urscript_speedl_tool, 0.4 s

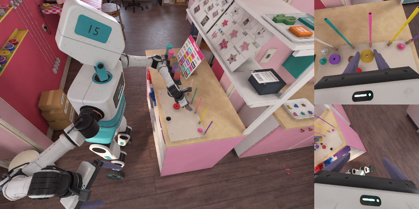R -157 687 121, 44 89 15, -41 34 -85, 128. L 278 934 701, 56 82 13, 24 -1 -97, 54. Base. Camera 1878, 3 80 60, 100 -4 0

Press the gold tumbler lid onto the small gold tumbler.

speedl(in_tool([0.000, 0.000, 0.000, 0.00, 0.00, 0.00]), a=5) # right
rq_move(0) # right
speedl(in_tool([0.051, -0.228, -0.061, 0.12, -0.01, -0.19]), a=5) # left
rq_move(168) # left
set_base([0.000, 0.000, 0.000])
